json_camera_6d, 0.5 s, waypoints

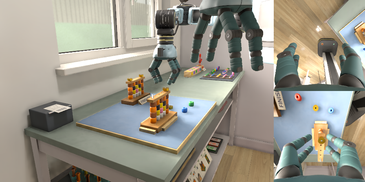R 107 -42 799, 2 97 23, 86 10 -51, 36, tips 18 -26 131, 19 26 131, -19 26 131, -19 -26 131. L 155 -59 385, 4 96 26, -23 -24 94, 112, tips 19 66 131, 19 -66 131, -19 -66 131, -19 66 131. Base. Camera 337, -4 -97 -26
{"right": {"position": [0.107, -0.042, 0.799], "rotation": [0.515, -0.207, 0.832, 0.857, 0.104, -0.505], "gripper": 0.036, "thumb": [0.018, -0.026, 0.131], "index": [0.019, 0.026, 0.131], "middle": [-0.019, 0.026, 0.131], "ring": [-0.019, -0.026, 0.131]}, "left": {"position": [0.155, -0.059, 0.385], "rotation": [-0.972, 0.096, -0.213, -0.231, -0.244, 0.942], "gripper": 0.112, "thumb": [0.019, 0.066, 0.131], "index": [0.019, -0.066, 0.131], "middle": [-0.019, -0.066, 0.131], "ring": [-0.019, 0.066, 0.131]}, "base": [0.000, 0.000, 0.000]}

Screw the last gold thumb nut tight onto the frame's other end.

{"right": {"position": [0.136, -0.045, 0.832], "rotation": [-0.321, -0.216, 0.922, 0.946, -0.116, 0.302], "gripper": 0.036, "thumb": [0.018, -0.026, 0.131], "index": [0.019, 0.026, 0.132], "middle": [-0.019, 0.026, 0.131], "ring": [-0.019, -0.026, 0.131]}, "left": {"position": [0.155, -0.059, 0.385], "rotation": [-0.972, 0.095, -0.213, -0.230, -0.244, 0.942], "gripper": 0.112, "thumb": [0.019, 0.066, 0.131], "index": [0.019, -0.066, 0.131], "middle": [-0.019, -0.066, 0.131], "ring": [-0.019, 0.066, 0.131]}, "base": [0.000, 0.000, 0.000]}
